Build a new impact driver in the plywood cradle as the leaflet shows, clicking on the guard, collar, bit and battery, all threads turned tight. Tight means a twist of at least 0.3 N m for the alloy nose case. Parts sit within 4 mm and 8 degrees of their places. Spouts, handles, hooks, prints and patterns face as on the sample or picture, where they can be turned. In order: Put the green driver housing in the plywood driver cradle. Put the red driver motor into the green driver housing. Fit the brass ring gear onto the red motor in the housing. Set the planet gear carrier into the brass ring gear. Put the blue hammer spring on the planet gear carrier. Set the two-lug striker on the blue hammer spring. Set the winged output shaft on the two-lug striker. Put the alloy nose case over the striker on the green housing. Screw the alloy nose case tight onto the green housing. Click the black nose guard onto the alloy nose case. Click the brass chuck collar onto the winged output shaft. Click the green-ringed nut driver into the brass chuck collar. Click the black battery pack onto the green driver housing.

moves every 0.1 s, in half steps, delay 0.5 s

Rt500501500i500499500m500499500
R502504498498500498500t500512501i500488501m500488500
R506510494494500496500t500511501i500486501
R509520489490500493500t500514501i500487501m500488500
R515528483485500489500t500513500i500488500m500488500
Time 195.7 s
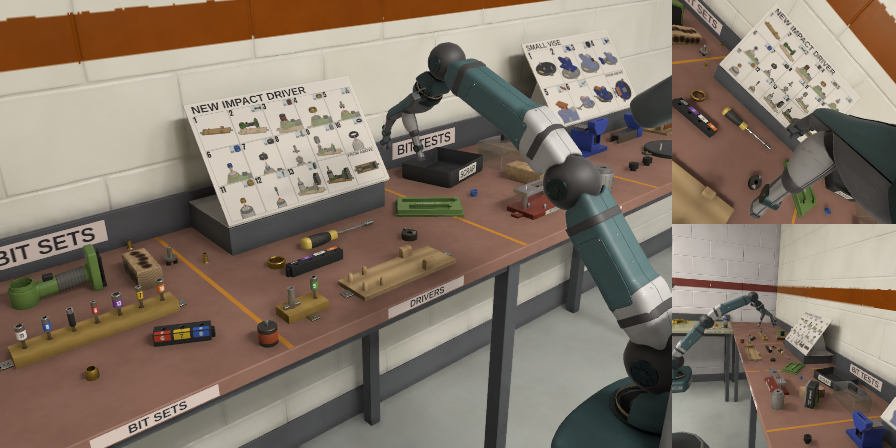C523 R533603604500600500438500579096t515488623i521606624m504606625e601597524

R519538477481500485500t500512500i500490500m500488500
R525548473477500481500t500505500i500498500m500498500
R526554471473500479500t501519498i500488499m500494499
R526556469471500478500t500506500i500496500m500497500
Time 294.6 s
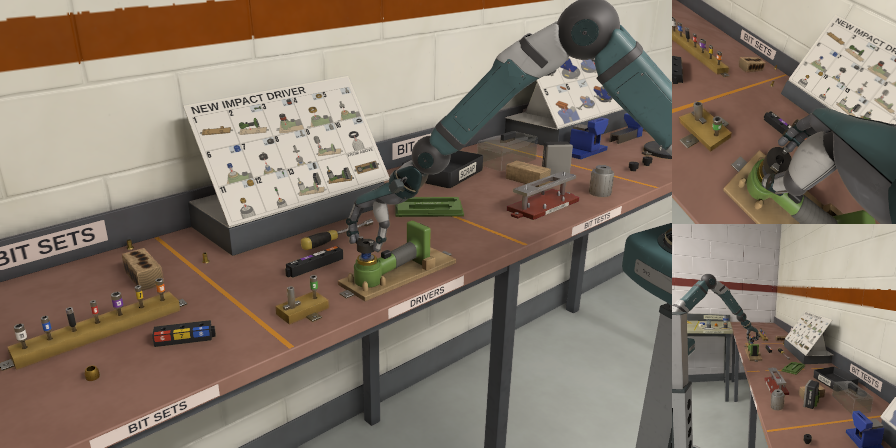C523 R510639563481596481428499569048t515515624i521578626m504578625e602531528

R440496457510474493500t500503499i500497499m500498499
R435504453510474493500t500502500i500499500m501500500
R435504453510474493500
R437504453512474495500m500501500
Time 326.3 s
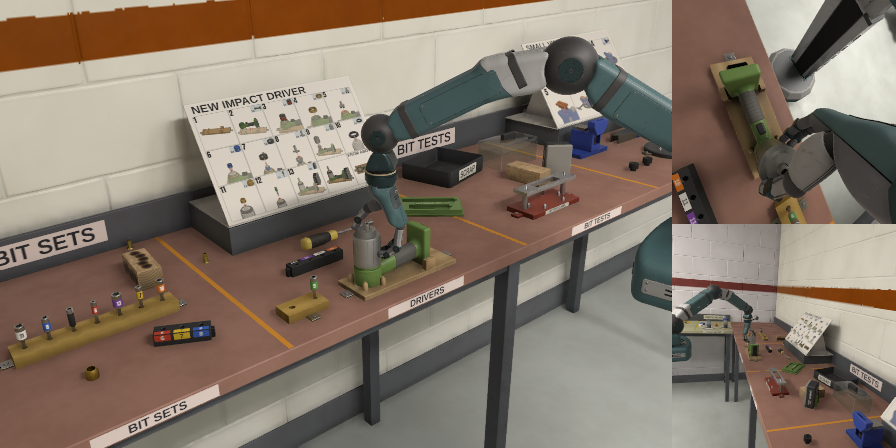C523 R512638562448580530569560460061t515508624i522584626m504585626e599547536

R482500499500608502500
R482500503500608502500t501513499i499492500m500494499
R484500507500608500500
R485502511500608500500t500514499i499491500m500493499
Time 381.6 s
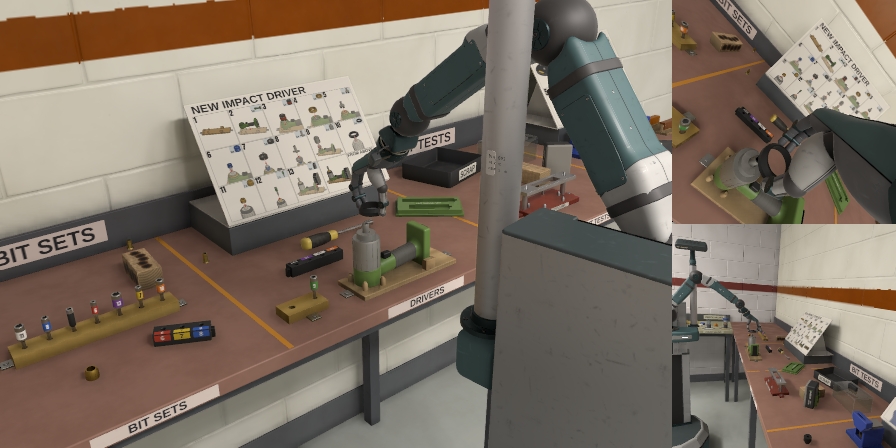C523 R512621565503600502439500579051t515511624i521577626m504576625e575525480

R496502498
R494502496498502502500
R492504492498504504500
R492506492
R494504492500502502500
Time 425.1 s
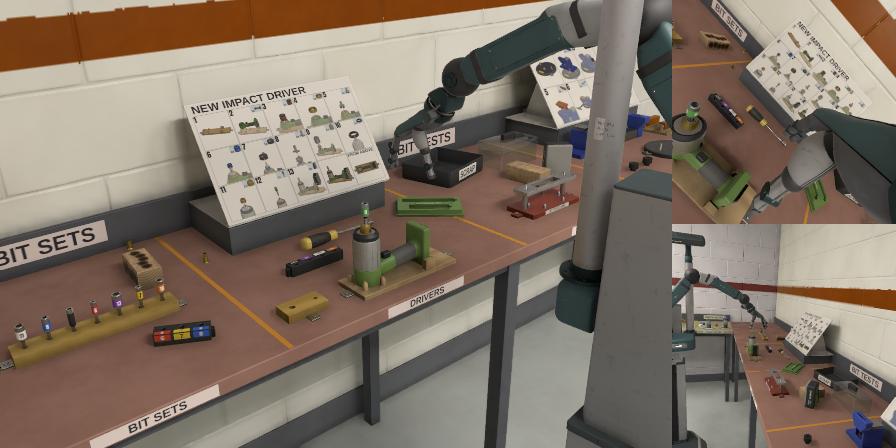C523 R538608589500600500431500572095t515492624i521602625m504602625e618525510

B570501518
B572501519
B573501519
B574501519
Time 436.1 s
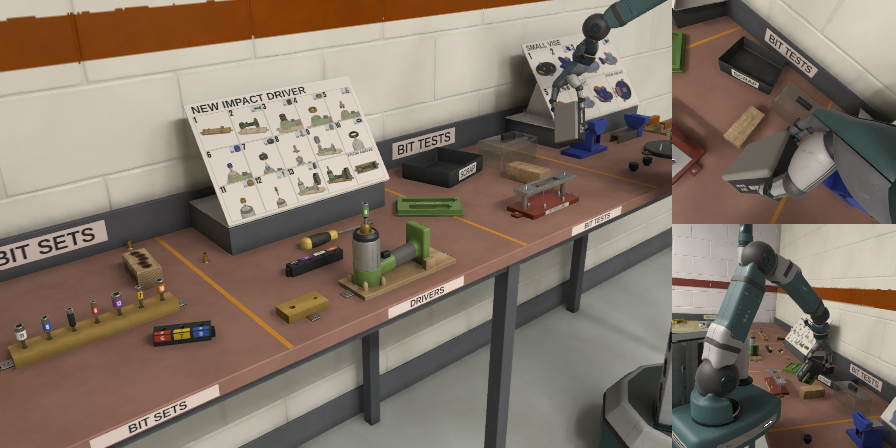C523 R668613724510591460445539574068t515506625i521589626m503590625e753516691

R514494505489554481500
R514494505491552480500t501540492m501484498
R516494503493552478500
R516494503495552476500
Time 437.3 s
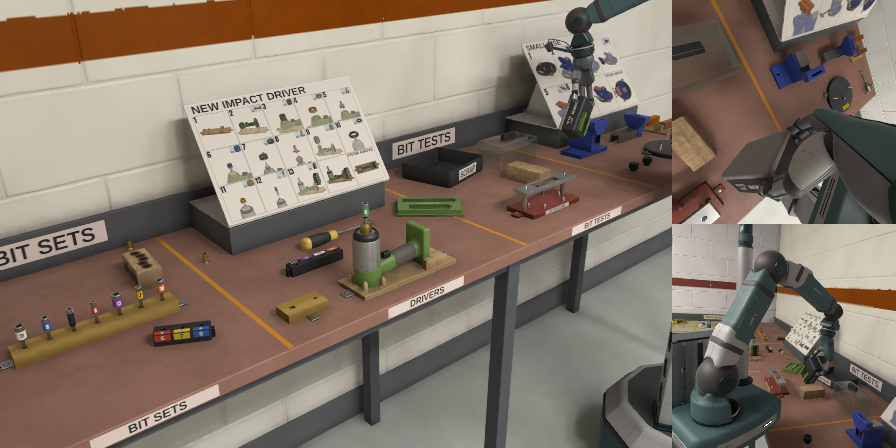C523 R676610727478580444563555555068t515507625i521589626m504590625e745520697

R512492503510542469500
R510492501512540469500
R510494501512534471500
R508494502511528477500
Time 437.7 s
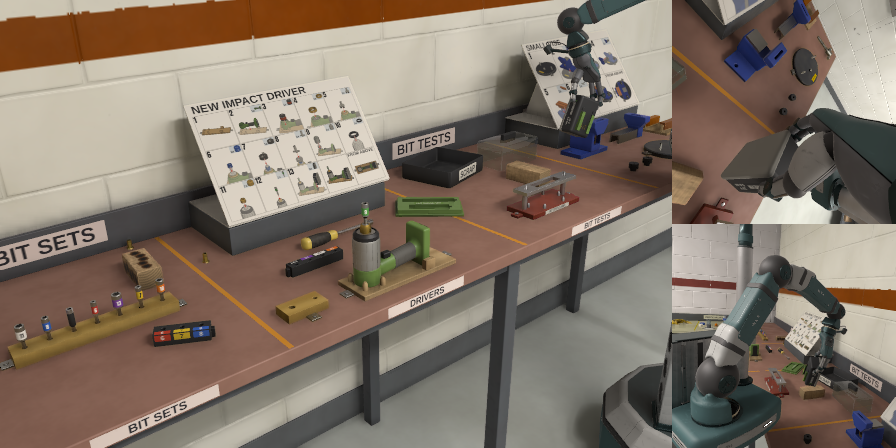C523 R679609727477586455588538528068t515506625i521589626m504590625e741523699

R506494502509520483500
R504496500505514488500
R502496500504508494500
hold
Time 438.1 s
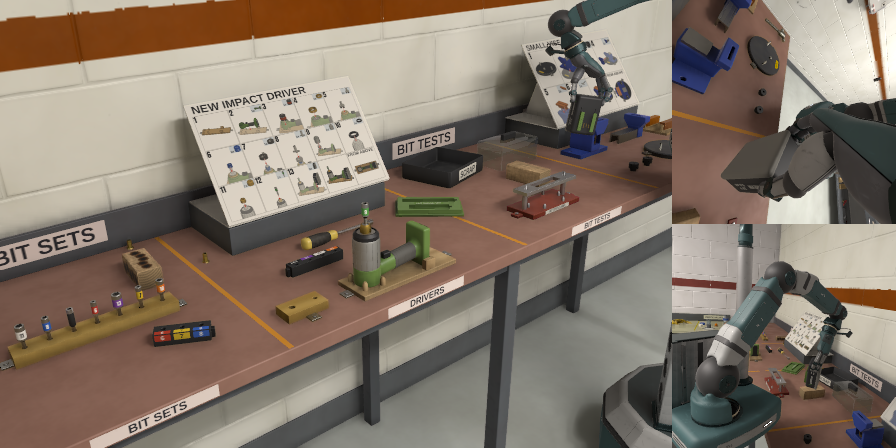C523 R681608728486594469599514499068t515506625i521589626m504590625e736526701

R502498500
hold
hold
hold
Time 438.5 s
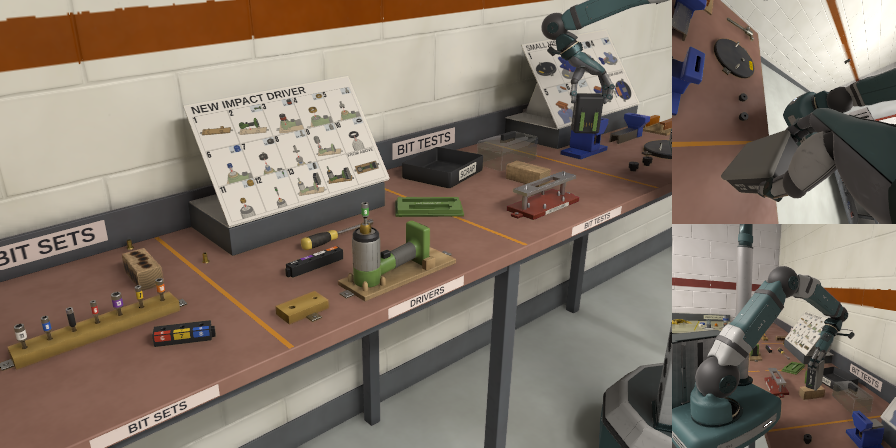C523 R683608729495597477599501483068t515506625i521589626m504590625e732529703

B500500495
B500500481
B500500463
R504496504 B500500451
B500500450
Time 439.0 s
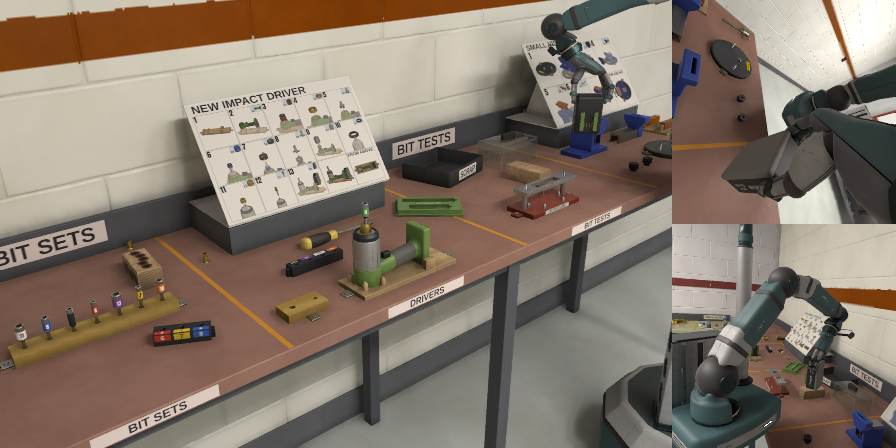C523 R683608729495597478598501482068t515506625i521589626m504590625e732529703

R502498500 B500500460
B500500478
hold
hold
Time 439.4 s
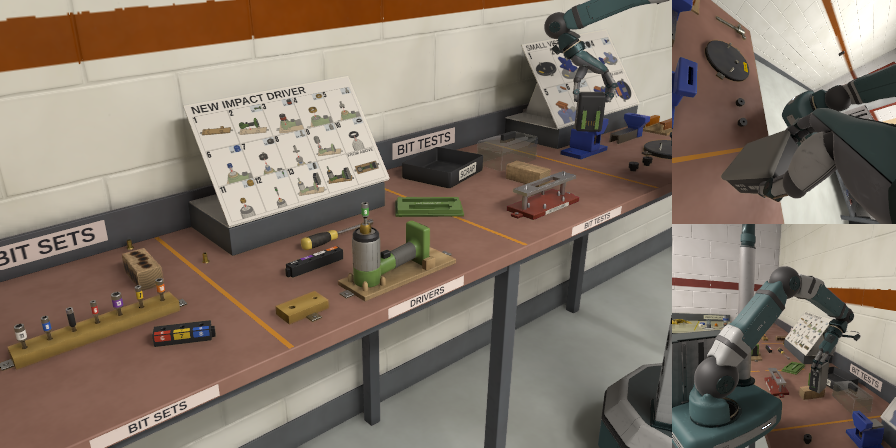C523 R688608735494597478597501474068t515506625i521589626m504590625e735529705

hold
R500496498
hold
hold
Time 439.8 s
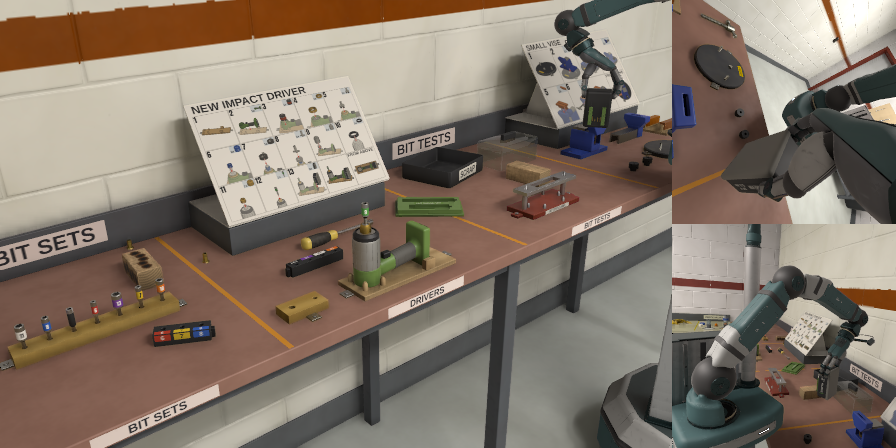C523 R696608744491597479594501465068t515506625i521589626m504590625e740529710

hold
hold
B499500500
B496500499
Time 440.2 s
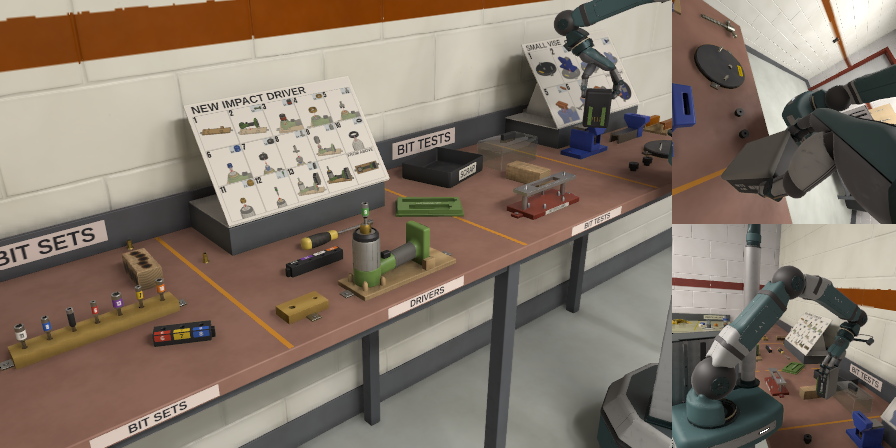C523 R696608744492597479594501465068t515506625i521589626m504590625e740529709

B491500497
B487500496
B483500495
B478500493
B474500492
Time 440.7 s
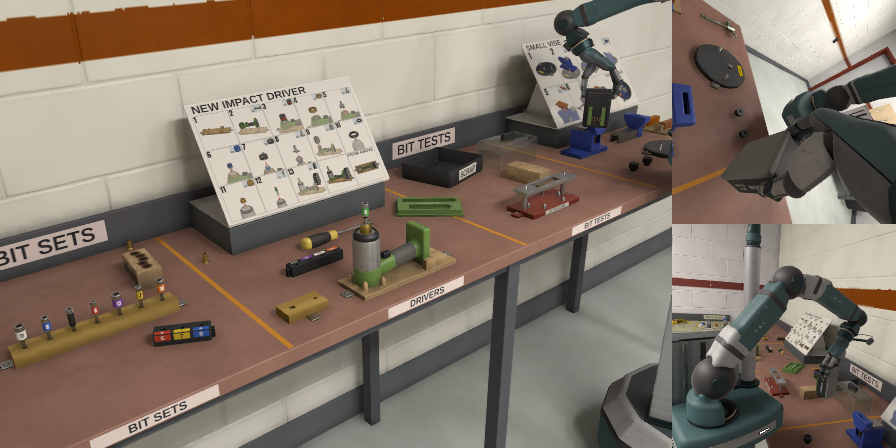C523 R695608743492597479594501465068t515506625i521589626m504590625e740529709

B470500491
B466500490
B463500488
B459501487
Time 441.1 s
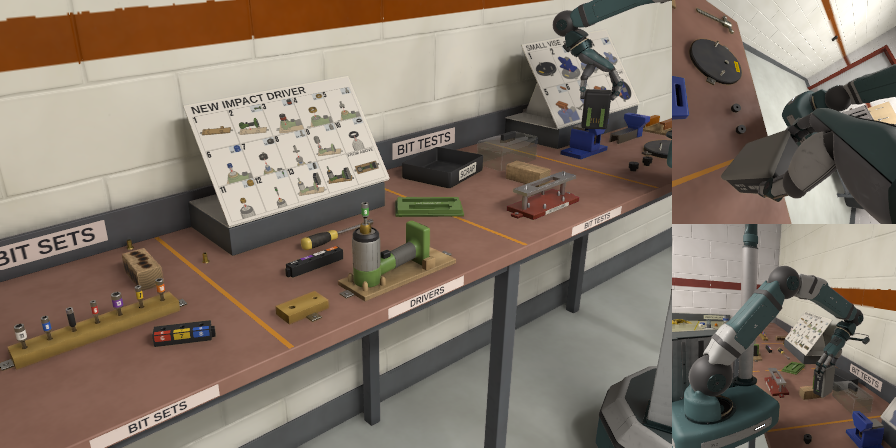C523 R693608739491597479593501464068t515506625i521589626m504590625e737529705

B455501486
Rt503540492 B452501487
B449501487
B446501485
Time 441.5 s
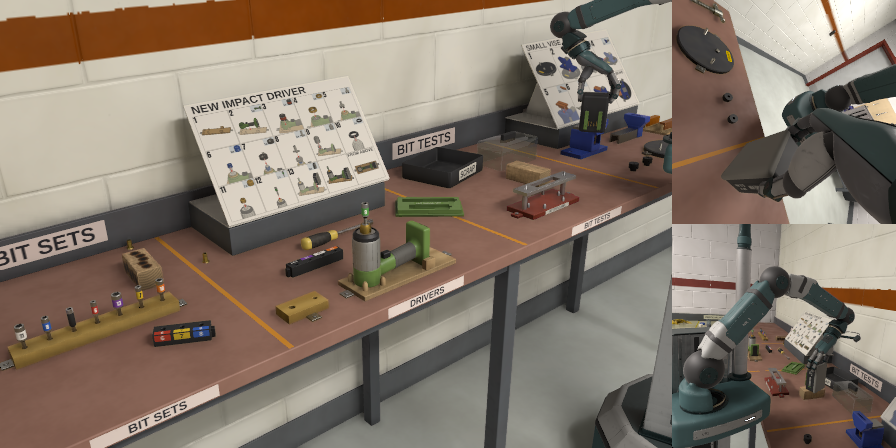C523 R688608730491597479592501461068t515506625i521589626m504590625e731529695

B443501484
B440501482
B437501482
B435501481
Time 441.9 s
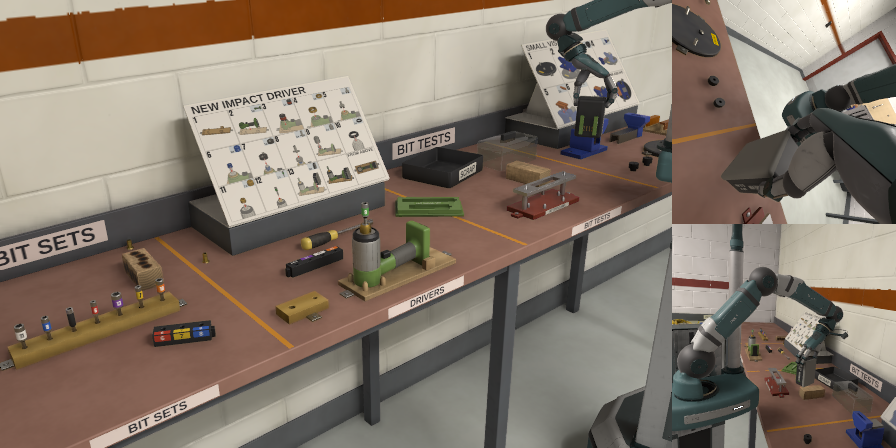C523 R680608716490597480590501457068t515506625i521589626m504590625e722529681

B433501480
B432501480
B430501480
B428502479
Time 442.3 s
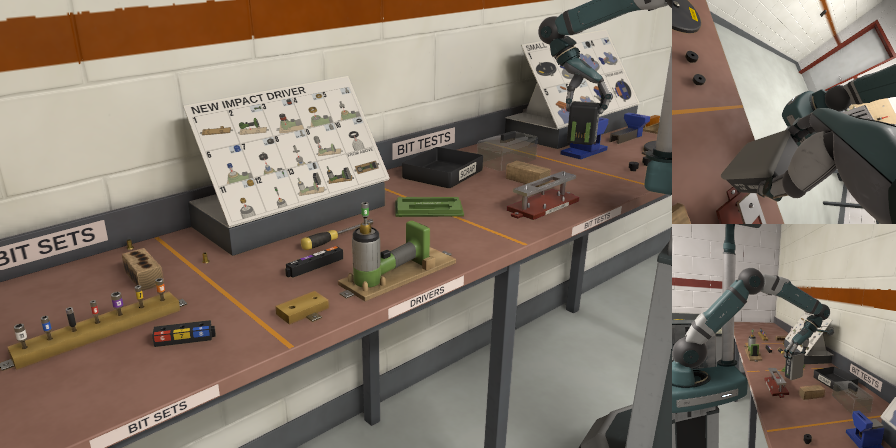C523 R669608700489597480588501453068t516506625i521589626m504590625e710529662

B427502478
B427502479
B426502479
B425502479
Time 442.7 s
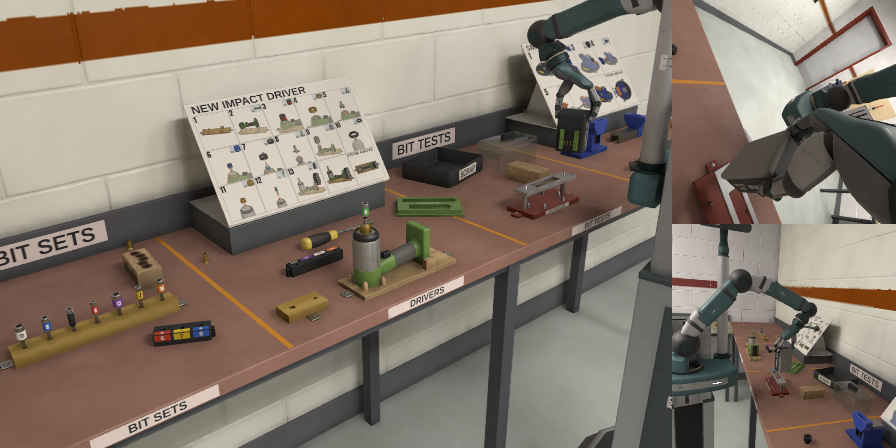C523 R655608681488597481585501448068t516506625i521589626m504590625e694529642

B425502480
B426501480
B426502479
B427502478
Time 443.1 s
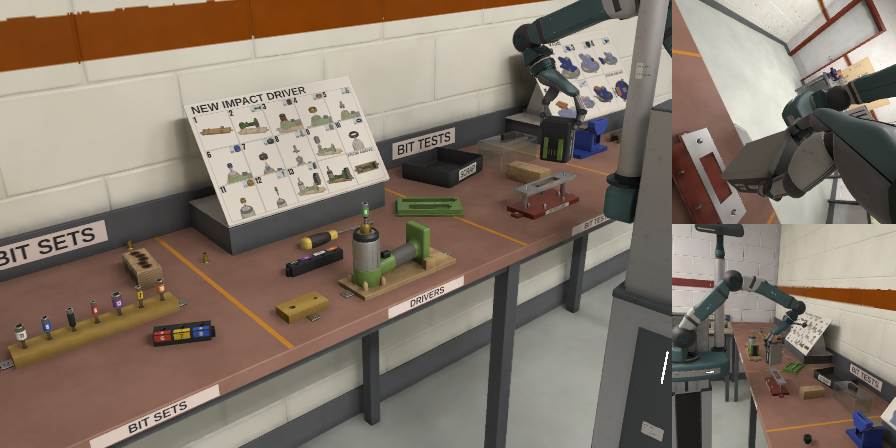C523 R639608662486597482581501442068t516506625i521589626m504590625e675529620

B428502480
B428501481
B430501480
B432502479
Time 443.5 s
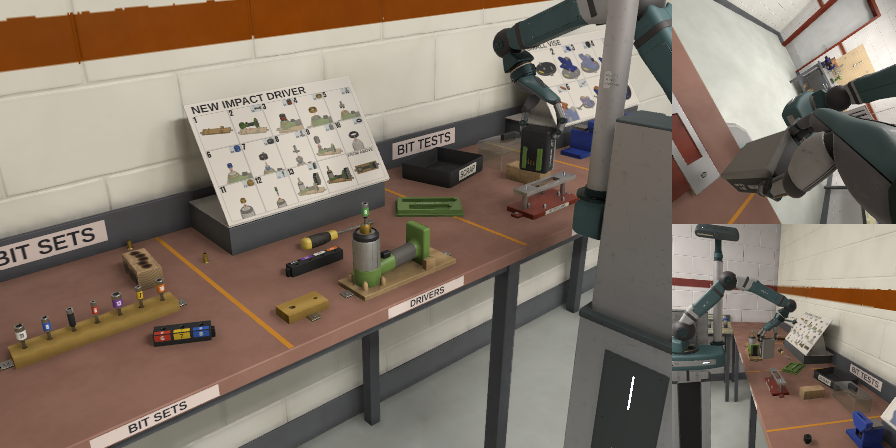C523 R620608644485597483577501437068t516506625i521589626m504590625e653529599

B433502479
Rt501540492i500473497 B435501483
B438501484
B441501482
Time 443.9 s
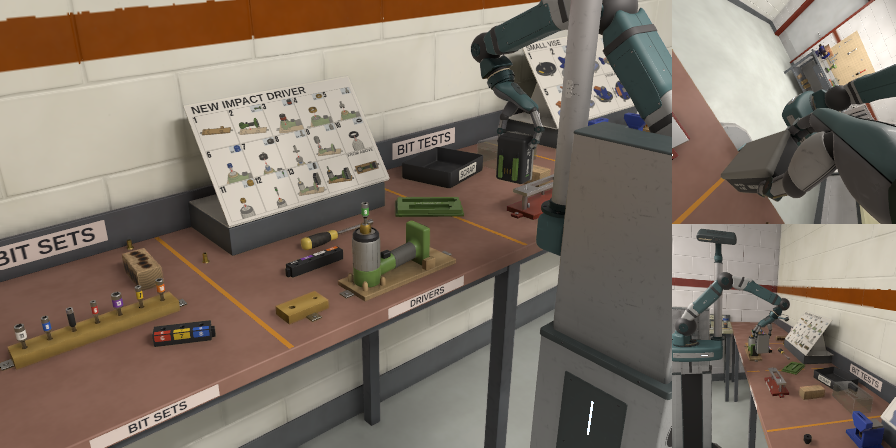C523 R601608627484597484573501432068t516506625i521589626m504590625e632529581

B443501483
B446501485
B449501485
B452501486
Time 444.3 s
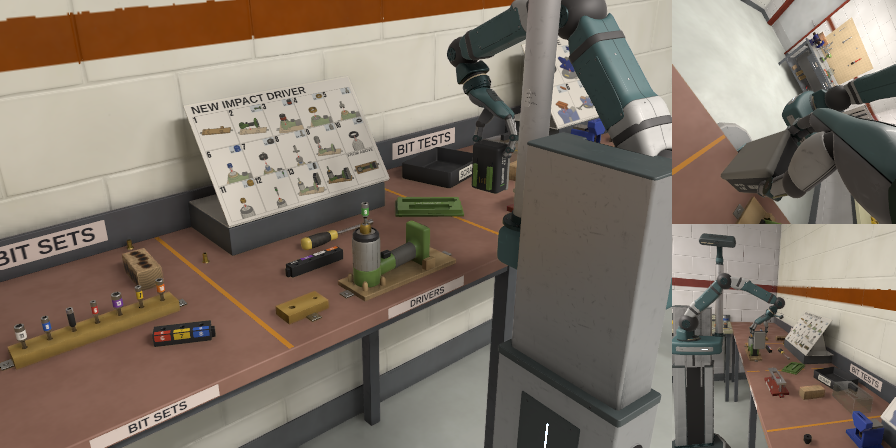C523 R584608613483597485569501427068t516506625i521589626m504590625e611529565

B455501488
B459501489
B463501490
B467501491
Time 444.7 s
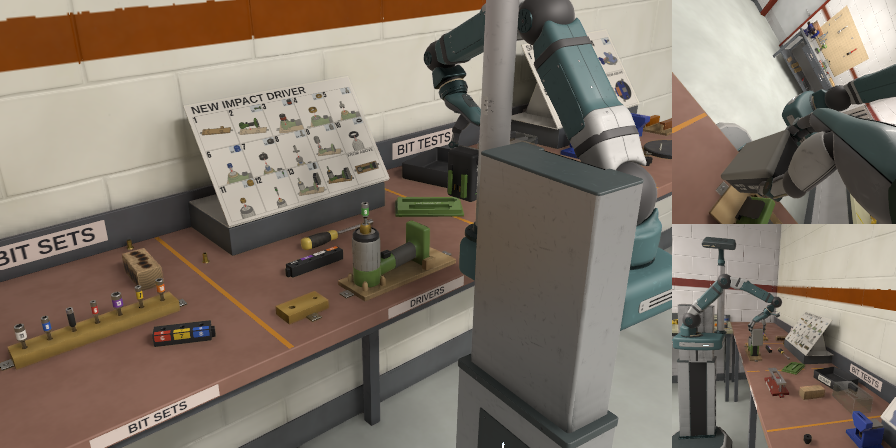C523 R568608602482597486565501424068t515506625i522589626m504590625e592529552

B471500493
B475500495
B479500495
B483500495
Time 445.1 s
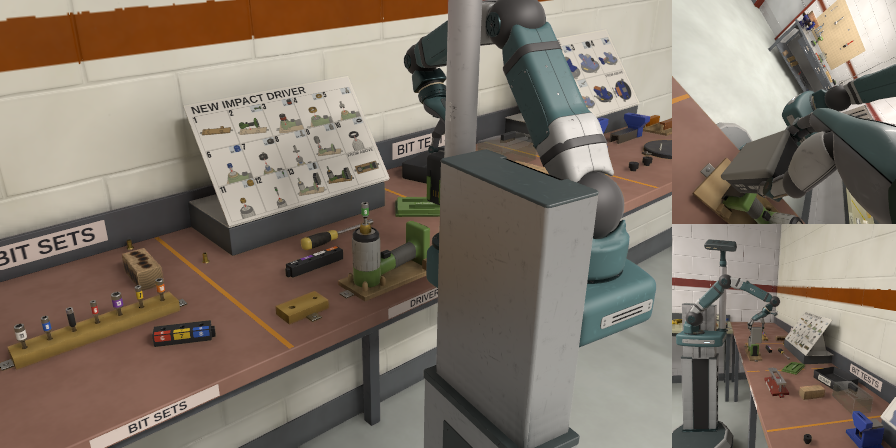C523 R555608594482597486562501421068t515506625i522589626m504590625e577529543

B487500496
B491500496
hold
hold
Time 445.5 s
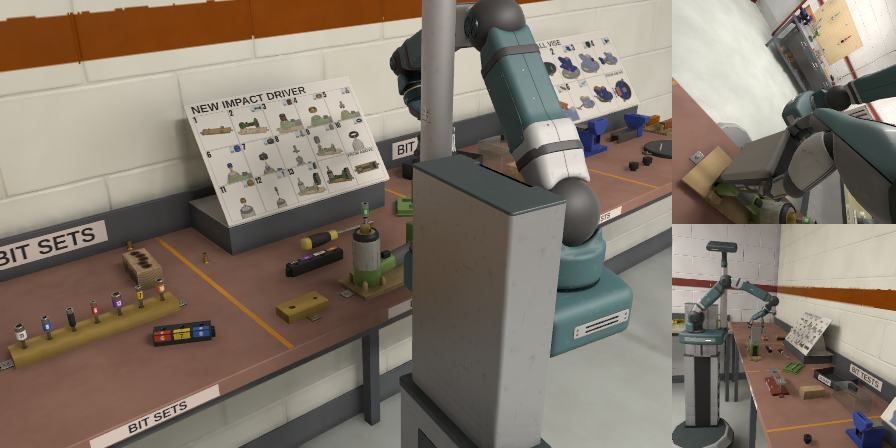C523 R547608589482597487560501420068t515506625i522589626m504590625e566529537

hold
hold
hold
hold
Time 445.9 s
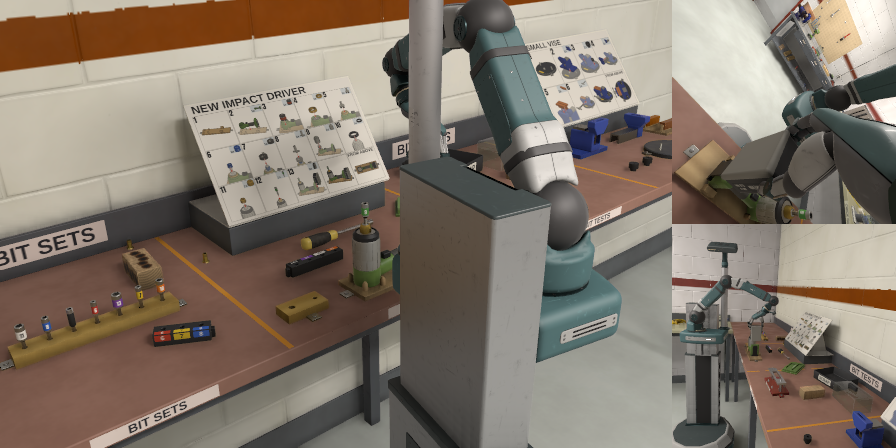C523 R543608587481597487559501419068t515506625i522589626m504590625e561529535

R502498500
R508500506500502500500
R517502511500504500500
R525512517500506500500
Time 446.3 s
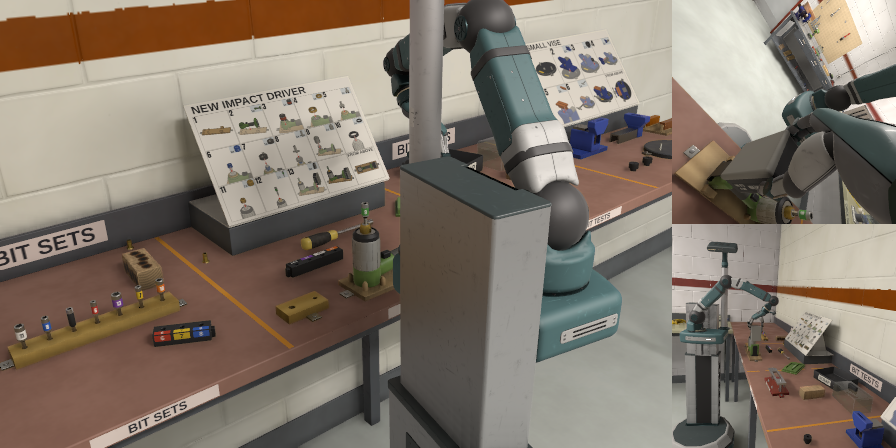C523 R543608588481597487559501419068t515506625i522589626m504590625e561529535

R529522518500508500500
R523528513500506500500t503540492
R512528507
R502522502
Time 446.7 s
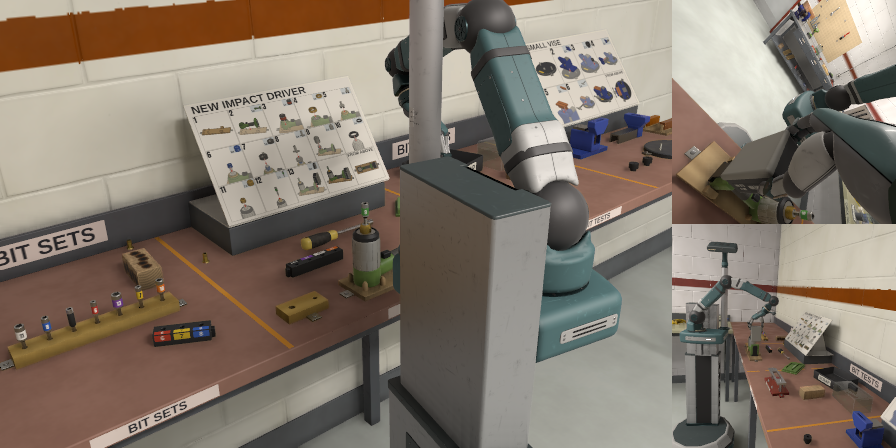C523 R545608588481597487558501419068t515506625i522589626m504590625e562529535

R500512500
R500504498
hold
hold
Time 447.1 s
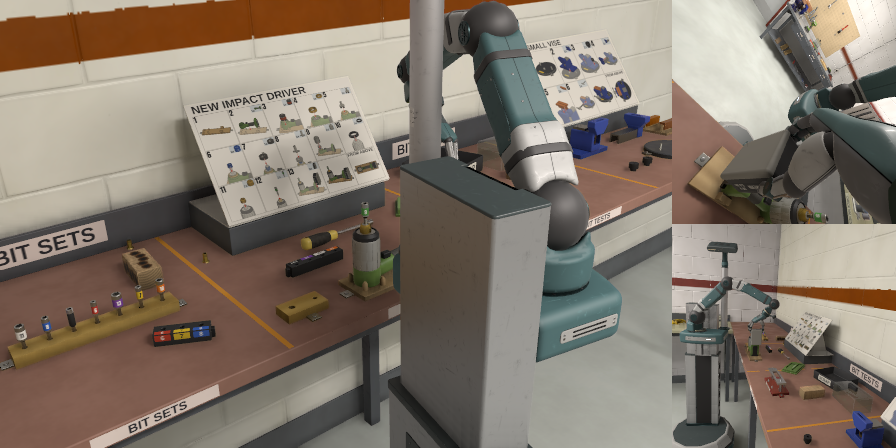C523 R550613592480597488554500416068t515506625i522589626m504590625e564532539

R498496500
R498496500500498500500
R500496500
hold
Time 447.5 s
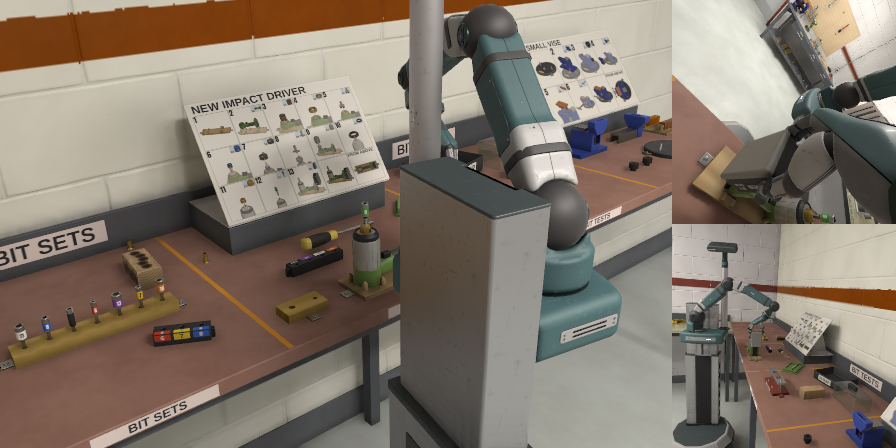C523 R550617592480597488554501416068t516506625i522589626m504589625e564533540

R502498500500500500500
hold
hold
hold
hold
